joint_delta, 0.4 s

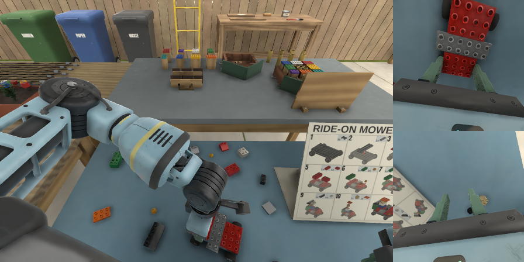R joints 122 68 -105 136 82 -81 -20, 359 -281 862, 0 -1 -100, -100 3 0, 41. L joints 116 24 -111 120 76 -71 7, 367 67 784, 0 -1 -100, -100 4 0, 63. Torso joints 389. Base. Head 20 43. Camera 198 28 1298, 69 25 -68, 34 -94 0

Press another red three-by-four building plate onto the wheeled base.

L499496499496502497500515 B500500500
